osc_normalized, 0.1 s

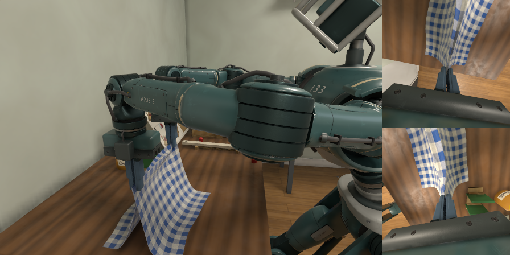R 522 35 971, -1 2 -100, 100 -1 -1, 3. L 525 291 970, 1 0 -100, -100 1 -1, 4. Base. Camera 287 734 1248, 23 -93 -30, -97 -23 -3

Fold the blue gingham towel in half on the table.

[0.036, -0.002, 0.109, 0.000, 0.000, 0.000, 0.89, 0.035, -0.001, 0.111, 0.000, 0.000, 0.000, 0.89, 0.000, 0.000, 0.000]
